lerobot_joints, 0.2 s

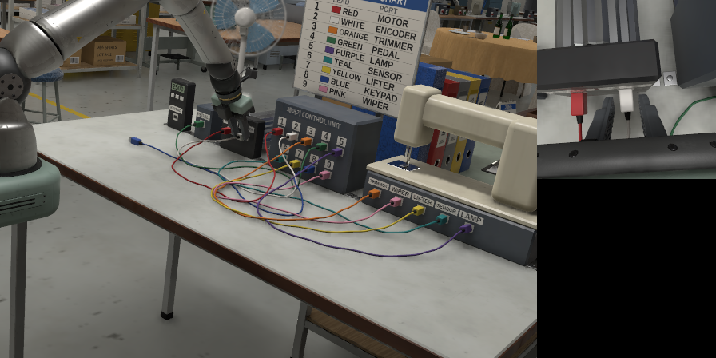R joints 6 52 13 79 -27 22 22, 767 20 872, 49 0 -87, 0 -100 0, 30. Torso joints 514. Base. Camera -619 -1156 1364, 75 57 -32, 64 -76 14
{"j1.pos": 6.2, "j2.pos": 52.0, "j3.pos": 13.0, "j4.pos": 79.2, "j5.pos": -27.4, "j6.pos": 22.1, "j7.pos": 22.3, "grip.pos": 27, "t1.pos": 514.2, "forward.pos": 0.0, "left.pos": 0.0, "turn_left.pos": 0.0}

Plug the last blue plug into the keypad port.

{"j1.pos": 8.3, "j2.pos": 48.3, "j3.pos": 15.8, "j4.pos": 83.5, "j5.pos": -27.4, "j6.pos": 21.9, "j7.pos": 19.0, "grip.pos": 27, "t1.pos": 514.1, "forward.pos": 0.0, "left.pos": -0.2, "turn_left.pos": 0.0}
